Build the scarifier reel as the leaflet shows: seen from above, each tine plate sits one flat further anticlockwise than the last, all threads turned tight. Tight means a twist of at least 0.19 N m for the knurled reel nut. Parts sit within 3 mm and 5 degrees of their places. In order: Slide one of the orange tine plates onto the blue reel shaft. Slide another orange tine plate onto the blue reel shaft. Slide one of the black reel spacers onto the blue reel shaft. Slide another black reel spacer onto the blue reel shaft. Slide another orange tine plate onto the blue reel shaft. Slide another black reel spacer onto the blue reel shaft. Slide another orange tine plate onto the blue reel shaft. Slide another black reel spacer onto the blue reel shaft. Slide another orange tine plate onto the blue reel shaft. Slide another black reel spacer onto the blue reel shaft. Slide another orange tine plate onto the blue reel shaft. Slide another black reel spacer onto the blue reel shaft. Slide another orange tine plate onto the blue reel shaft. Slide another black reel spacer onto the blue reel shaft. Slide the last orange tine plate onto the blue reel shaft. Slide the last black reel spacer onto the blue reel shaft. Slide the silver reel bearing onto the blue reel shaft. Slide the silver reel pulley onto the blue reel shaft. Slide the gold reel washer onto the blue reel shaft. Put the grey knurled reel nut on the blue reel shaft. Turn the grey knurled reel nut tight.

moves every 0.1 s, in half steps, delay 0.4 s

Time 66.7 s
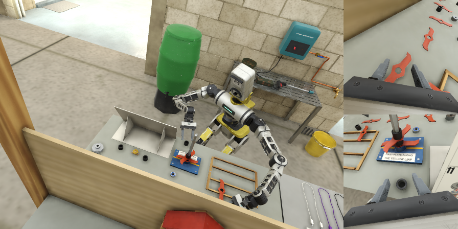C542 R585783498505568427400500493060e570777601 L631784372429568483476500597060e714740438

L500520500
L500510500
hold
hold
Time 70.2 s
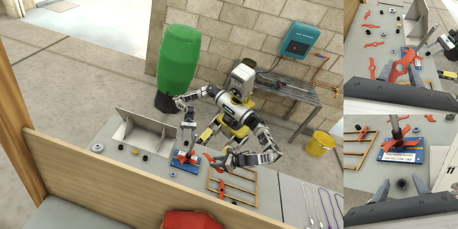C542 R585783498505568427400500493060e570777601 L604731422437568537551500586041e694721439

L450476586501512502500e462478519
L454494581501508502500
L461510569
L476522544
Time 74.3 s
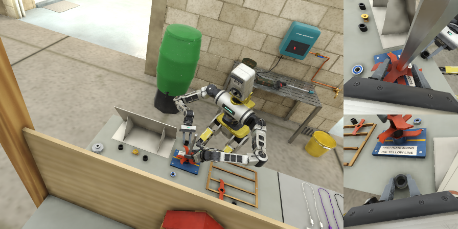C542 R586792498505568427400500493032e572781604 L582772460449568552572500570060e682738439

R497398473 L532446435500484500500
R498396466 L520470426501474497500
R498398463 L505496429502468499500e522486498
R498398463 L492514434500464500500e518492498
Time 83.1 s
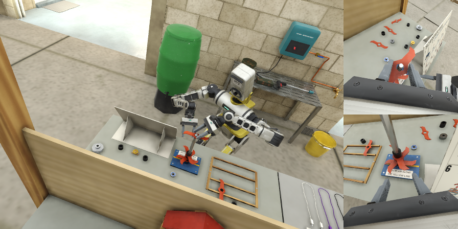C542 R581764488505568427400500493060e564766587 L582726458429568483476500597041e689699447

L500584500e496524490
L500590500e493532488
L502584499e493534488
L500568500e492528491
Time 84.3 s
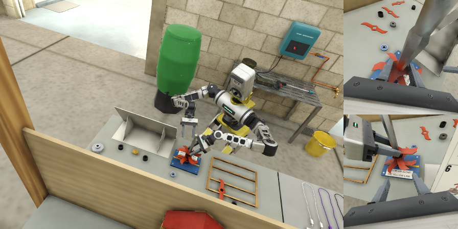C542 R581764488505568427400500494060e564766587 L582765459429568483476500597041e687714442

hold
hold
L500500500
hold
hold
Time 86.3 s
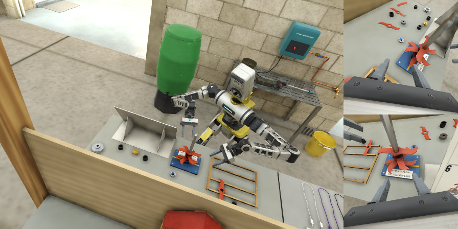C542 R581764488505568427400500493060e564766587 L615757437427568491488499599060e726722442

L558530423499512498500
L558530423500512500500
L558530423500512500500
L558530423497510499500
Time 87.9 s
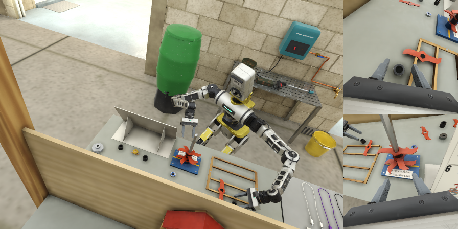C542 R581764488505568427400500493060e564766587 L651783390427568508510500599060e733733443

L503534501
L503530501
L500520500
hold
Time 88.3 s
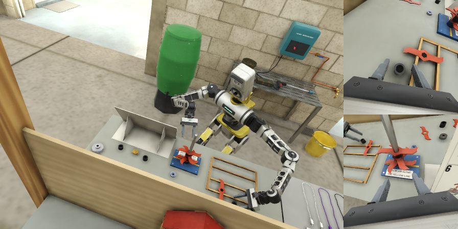C542 R581764488505568427400500493060e564766587 L651786390427568508510500599060e732734443

L500502500
hold
hold
L500500500500502500460
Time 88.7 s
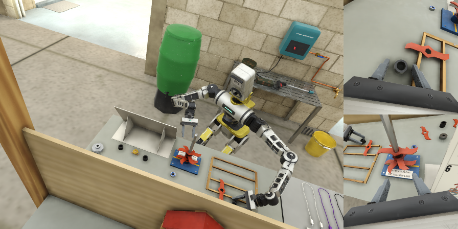C542 R581764488505568427400500493060e564766587 L651791390427568508510500599060e732735443

L500500500500502500460
L500500500500500500460
L500500500500500500490
L500500500500500500490
L500500500500500500490
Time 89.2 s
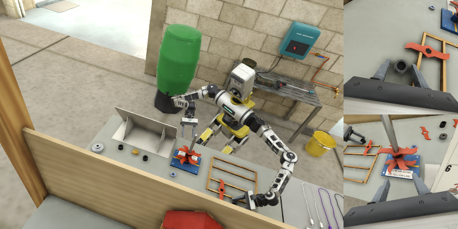C542 R581764488505568427400500493060e564766587 L651791390427568508511500599040e731735442

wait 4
L500480500
L498458504
R500500500 L484436515
L470424528
L458422543
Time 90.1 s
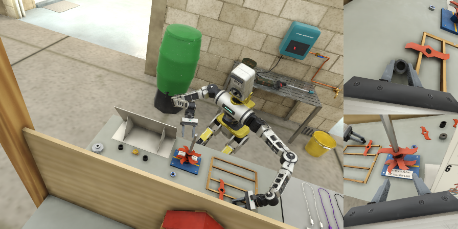C542 R581764488505568427400500493060e564766587 L651791390427568508511500599033e731735442

L448428552
L441430556
L442432558e492480498
L444432557e485476495
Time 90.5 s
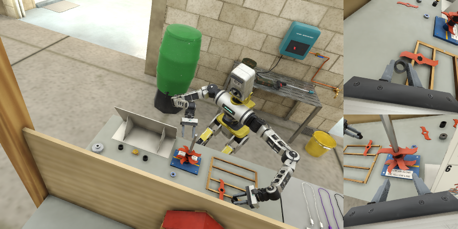C542 R581764488505568427400500493060e564766587 L648779393427568508511500599033e734733444

L444434557e480472494
L444434557
L444432557
L444432557
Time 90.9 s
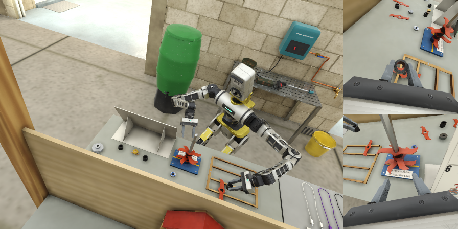C542 R581764488505568427400500493060e564766587 L636763405428568508511500599033e734730444

L444432557
L442432555
L444434557e456452502
L444432557
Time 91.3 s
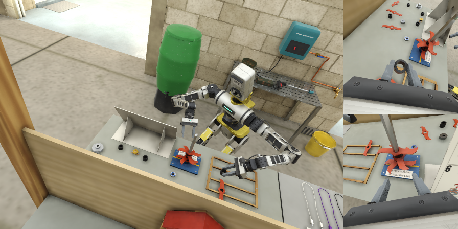C542 R581764488505568427400500493060e564766587 L623748418427568508511500599033e728723442

L444432557
L442434555
L442436558
L440444562
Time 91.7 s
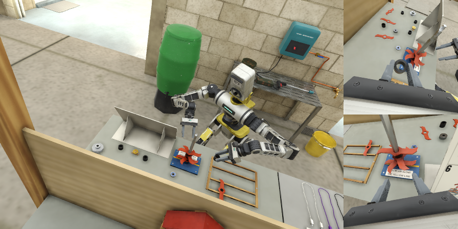C542 R581764488505568427400500494060e564766587 L611733431428568508511500599033e719714442

L436458564e441454523
L440484562
L448506552
L465520531
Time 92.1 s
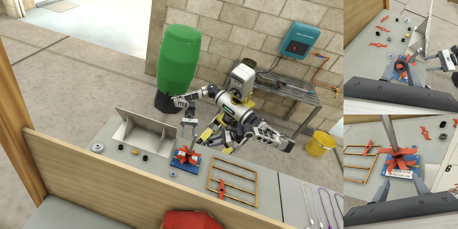C542 R581764488505568427400500494060e564766587 L598718444428569508511500599033e706703444

L484524515
L496516505
L500506500
hold
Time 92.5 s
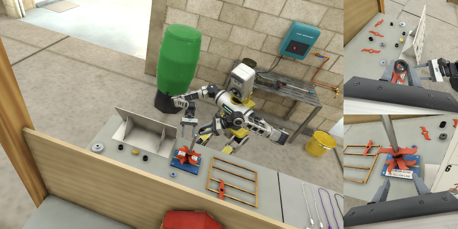C542 R581764488505568427400500494060e564766587 L585713457427568508511500599033e694696449

hold
L496514498
L493532500
L494554499
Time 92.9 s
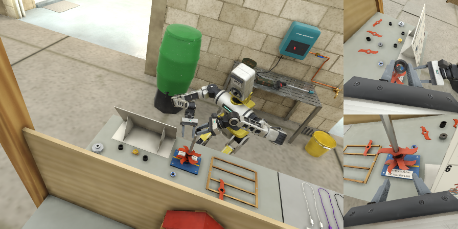C542 R581764488505568427400500493060e564766587 L583717459427568508511500599033e693696448

L499568498
L500568500
L501566502e505514492
L501570502e503514493
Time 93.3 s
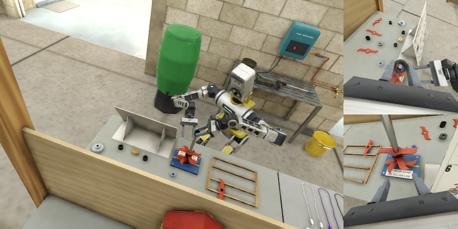C542 R581764488505568427400500493060e564766587 L582722459427568508511500599033e692697448

L502580499e499520491
L499588498
L498586501
L500574500
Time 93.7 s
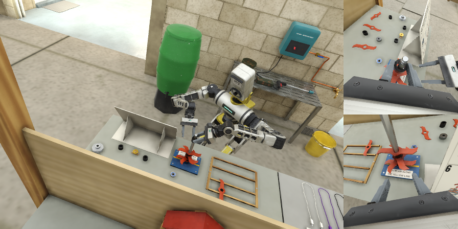C542 R581764488505568427400500493060e564766587 L582737459427568508511500599033e693702445

L500558500
L500538500
L500522500
L500510500
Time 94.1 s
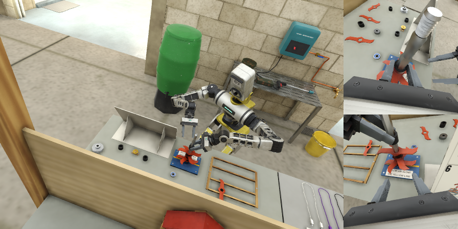C542 R581764488505568427400500494060e564766587 L582756459427568508511500599033e693707443

hold
hold
L500502500500500500528
hold
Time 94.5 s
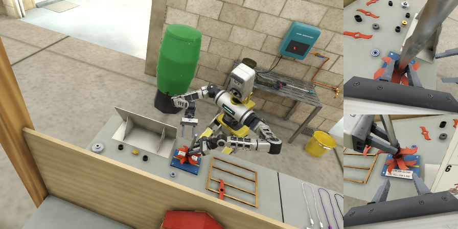C542 R581764488505568427400500493060e564766587 L582763459427568508511500599033e691710442

hold
hold
hold
hold
L518494498
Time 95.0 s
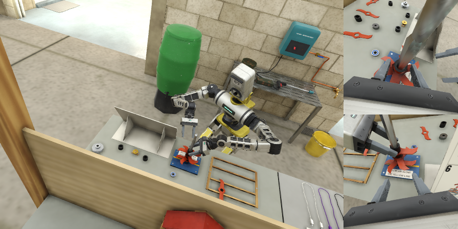C542 R581764488505568427400500493060e564766587 L582763459427568508511500599061e691710442

L540488496
L566480489500498500500e572494497
L586476483500494500500
L595482471500488500500
L591496457500480500500e598540502
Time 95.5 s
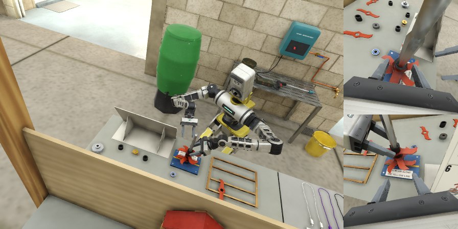C542 R581764488505568427400500493060e564766587 L585762459427568508511500599061e693710442

L576508445501472497500e582546503
L562518437501466497500e560544505
L549524436500462500500e548540505
L545528436500462500500
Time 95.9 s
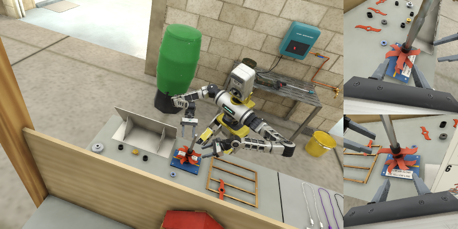C542 R582764488505568427400500493060e564766587 L604758453426568503504500600061e712711442

L543526437500464500500
L543526437500464500500
L542526436499464498500
L542526436499464498500
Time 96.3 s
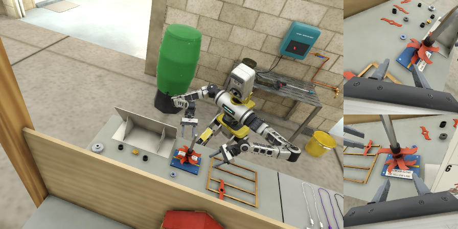C542 R581764488505568427400500493060e564766587 L617763440428568484478500598061e727721442

L543526437500462500500
L543528440500464500500
L537536446500470500500
L530544458500476500500
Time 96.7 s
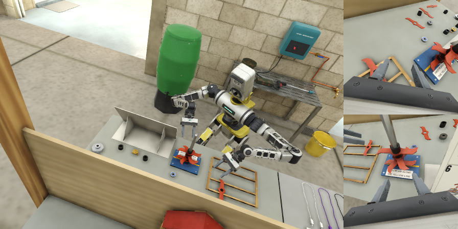C542 R581764488505568427400500493060e564766587 L626768426436568465452500588061e733726444

L517542475500484500500
L506532491
L500516500
hold
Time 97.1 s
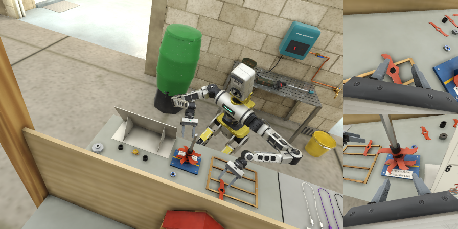C542 R581764488505568427400500493060e564766587 L635776413446568450432500573061e736730445

hold
L500500500
L500502500
L500510500
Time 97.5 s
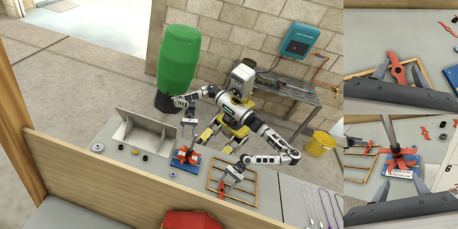C542 R581764488505568427400500493060e564766587 L636781411449568448428500570061e735731444

L500520500500498500500
L502530499
L502536499500498500500
L501530502
L501518502
L500508500
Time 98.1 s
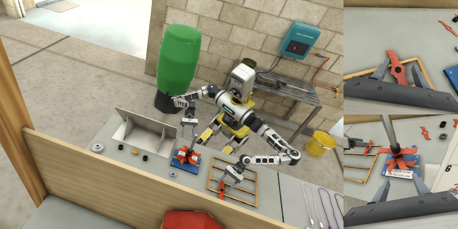C542 R581764488505568427400500493060e564766587 L636784411449568447428500569061e735731444

hold
hold
L500502500500500500460
L500502500500500500460
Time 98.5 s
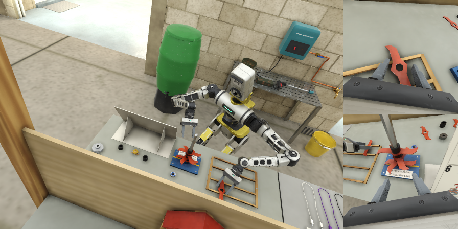C542 R581764488505568427400500493060e564766587 L636790411449568447427500569061e734732444

L500500500500500500460
L500500500502500499490
L500500500502500499490
L500500500500500500490
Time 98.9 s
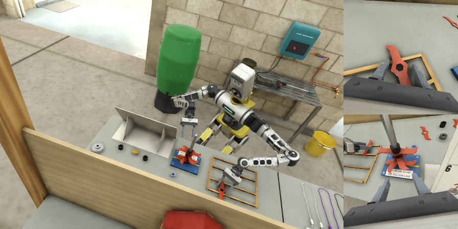C542 R581764488505568427400500493060e564766587 L637790411450568447427500569046e733732443

hold
hold
hold
hold
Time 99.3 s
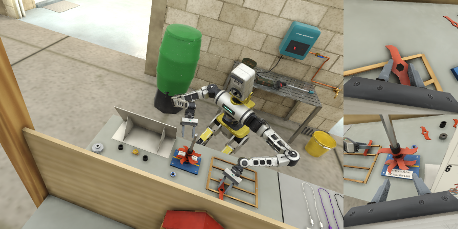C542 R581764488505568427400500493060e564766587 L636790411450568447427500569041e733732443

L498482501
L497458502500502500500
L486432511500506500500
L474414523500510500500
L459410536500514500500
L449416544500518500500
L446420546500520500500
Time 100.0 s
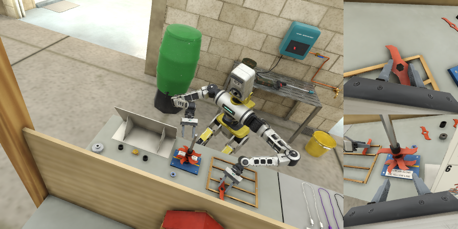C542 R581764488505568427400500493060e564766587 L636786411449568447428500569041e734732444

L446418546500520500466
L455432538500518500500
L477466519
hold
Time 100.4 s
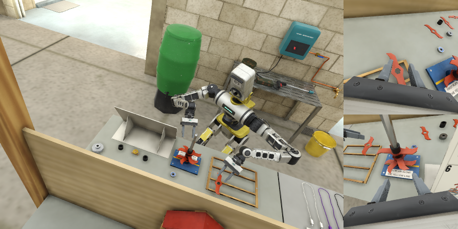C542 R581764488505568427400500494060e564766587 L628767418444568453435500576034e731727443

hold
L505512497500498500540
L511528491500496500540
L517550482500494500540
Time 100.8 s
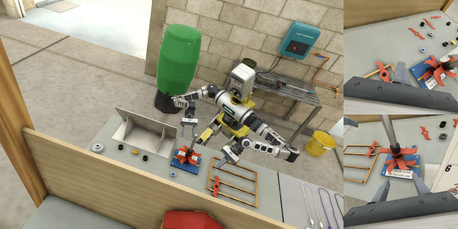C542 R581764488505568427400500494060e564766587 L619753426439569460445500583000e724721441

L525564475500494500529
L528574473500492500500
L529576475500490500500
L526568477500492500500
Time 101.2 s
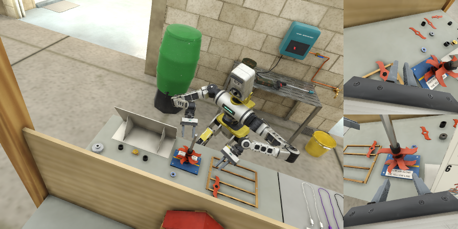C542 R581764488505568427400500493060e564766587 L620756425440569459443500582031e725722441

L521554480498494501500
L515538486
L509524492500498500500
L505512497
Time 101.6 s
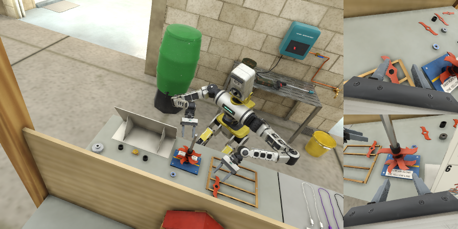C542 R581764488505568427400500493060e564766587 L626772419443569455438500579060e729729442

L502504499
hold
hold
L499508498500498500500
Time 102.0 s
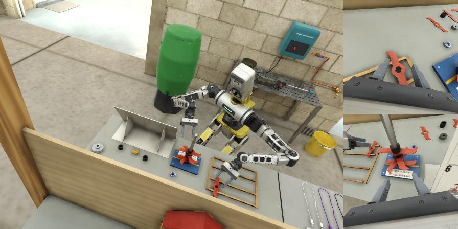C542 R581764488505568427400500493060e564766587 L629781416444568453436500577060e731732443

L497520499
L496532500500498500500e485496495
L497534499500498500500
L497526499500498500500
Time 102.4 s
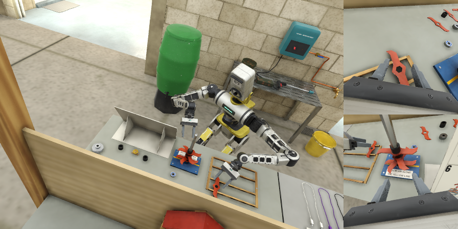C542 R581764488505568427400500493060e564766587 L629782416444568453436500577060e731732443

L501520502
L501510502
hold
hold
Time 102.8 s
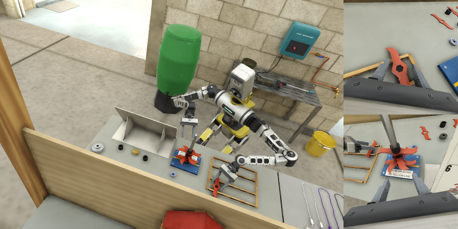C542 R581764488505568427400500494060e564766587 L629788416445568452434500575060e729732442

L500500500500500500460
L500500500500500500460
L500500500500500500460
L500500500500500500490
L500500500500500500490
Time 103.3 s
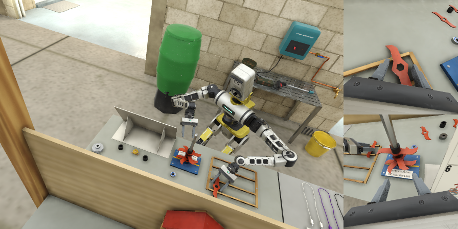C542 R581764488505568427400500493060e564766587 L629790416445568452434500575060e728732441

L500500500500500500490
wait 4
L498482501
L497460502
L489434509500504500500
L480416517500508500500
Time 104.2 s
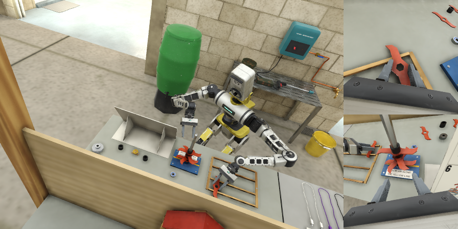C542 R581764488505568427400500493060e564766587 L629790416445568452434500575041e728732441

L468412527500512500500
L458414538500516500500
L455416540500518500500e471462495
L455416540500518500500e469458496
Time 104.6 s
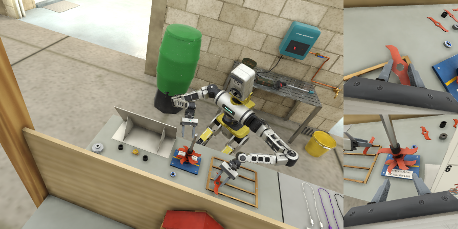C542 R581764488505568427400500493060e564766587 L627779417444568453436500577041e729731442

L455416540498516501500e463460497
L455418540498516501500e462460500
L455418540500518500500
L455416540500518500500
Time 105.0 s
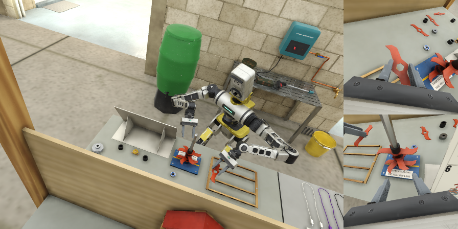C542 R581764488505568427400500494060e564766587 L618760426439568460446500584041e725724441

L456416539500516500500
L456416539500516500500
L455416540501518502500
L452420544501516502500e453456515
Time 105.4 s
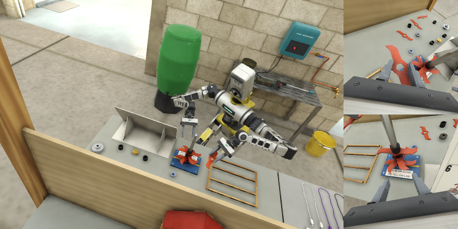C542 R581764488505568427400500494060e564766587 L608742435434568469457500590041e716715441

L446432550498514501500e446456520
L442448555498512501500e440462521
L442478555500508500500
L449502546
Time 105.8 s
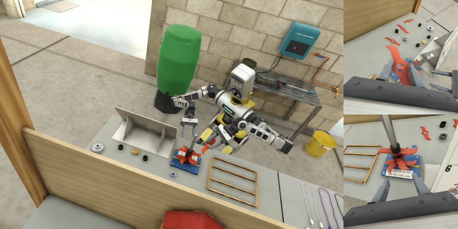C542 R581764488505568427400500494060e564766587 L598723444431569478469500595041e706707443

L466520528
L483524511
L494516501
hold
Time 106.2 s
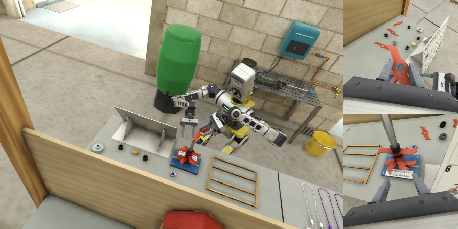C542 R581764488505568427400500494060e564766587 L586715456429569483477500597041e693698447

hold
hold
L500516500
L497534499
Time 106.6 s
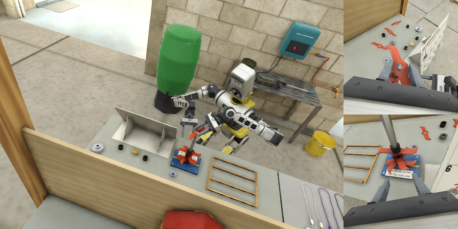C542 R581764488505568427400500493060e564766587 L582719459429568483476500597041e688698448

L497552499
L500562500
L502558499
L500548500e503512493
L500546500e502508496
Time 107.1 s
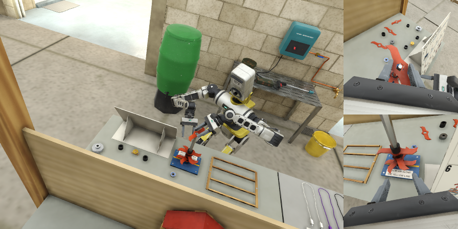C542 R581764488505568427400500493060e564766587 L582722459429568483476500597041e689700447

L500550500
L500566500
L500578500
L502574499
